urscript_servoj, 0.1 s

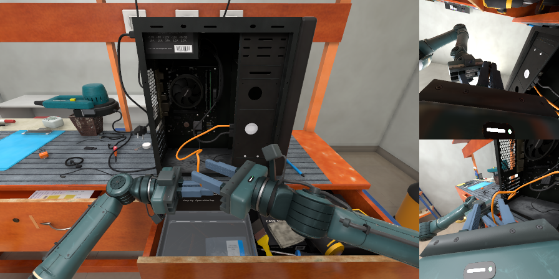R joints 56 46 -68 126 10 -21 -124, 461 12 1098, 56 83 -2, 83 -56 2, 40. L joints 32 21 -27 91 117 -66 -73, 471 3 1038, -5 -100 5, 100 -5 6, 5. Torso joints 405. Base. Head 0 29. Camera 121 1 1360, 88 0 -48, 0 -100 0
servoj([0.9775, 0.8065, -1.1946, 2.2049, 0.1757, -0.3698, -2.1578]) # right
rq_move(162) # right
servoj([0.5560, 0.3678, -0.4731, 1.5843, 2.0445, -1.1536, -1.2753]) # left
rq_move(243) # left
set_torso([0.405])
set_base([0.000, 0.000, 0.0000])
set_head([0.0014, 0.4977])

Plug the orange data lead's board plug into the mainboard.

servoj([1.1005, 0.9046, -1.2588, 2.2266, 0.3836, -0.3392, -2.2454]) # right
servoj([0.4822, 0.3923, -0.4589, 1.6897, 1.9674, -1.0064, -1.2268]) # left
rq_move(254) # left
set_torso([0.407])
set_base([0.000, 0.000, -0.0001])
